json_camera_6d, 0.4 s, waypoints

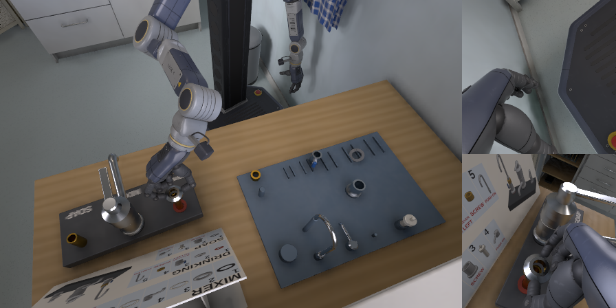R -135 98 629, 13 75 65, -93 32 -18, 22, tips 17 21 107, 17 72 108, 6 45 65, -10 42 58, -21 42 52. L 308 -398 1466, -27 9 96, -50 -86 -6, 96, tips 15 12 123, 21 -106 124, 4 -106 125, -13 -107 122, -28 -104 102. Base. Camera 1505, 0 -50 -86
{"right": {"position": [-0.135, 0.098, 0.629], "rotation": [0.345, 0.583, -0.736, -0.929, 0.322, -0.181], "gripper": 0.022, "thumb": [0.017, 0.021, 0.107], "index": [0.017, 0.072, 0.108], "middle": [0.006, 0.045, 0.065], "ring": [-0.010, 0.042, 0.058], "little": [-0.021, 0.042, 0.052]}, "left": {"position": [0.308, -0.398, 1.466], "rotation": [-0.821, 0.496, -0.282, -0.501, -0.863, -0.060], "gripper": 0.096, "thumb": [0.015, 0.012, 0.123], "index": [0.021, -0.106, 0.124], "middle": [0.004, -0.106, 0.125], "ring": [-0.013, -0.107, 0.122], "little": [-0.028, -0.104, 0.102]}, "base": [0.000, 0.000, 0.000]}

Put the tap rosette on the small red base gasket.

{"right": {"position": [-0.135, 0.104, 0.639], "rotation": [0.353, 0.578, -0.736, -0.926, 0.328, -0.186], "gripper": 0.008, "thumb": [0.017, 0.024, 0.106], "index": [0.017, 0.068, 0.106], "middle": [0.006, 0.045, 0.065], "ring": [-0.010, 0.042, 0.058], "little": [-0.022, 0.042, 0.052]}, "left": {"position": [0.308, -0.398, 1.466], "rotation": [-0.821, 0.495, -0.283, -0.501, -0.863, -0.057], "gripper": 0.096, "thumb": [0.015, 0.012, 0.123], "index": [0.021, -0.106, 0.124], "middle": [0.004, -0.106, 0.125], "ring": [-0.013, -0.107, 0.122], "little": [-0.028, -0.104, 0.102]}, "base": [0.000, 0.000, 0.000]}
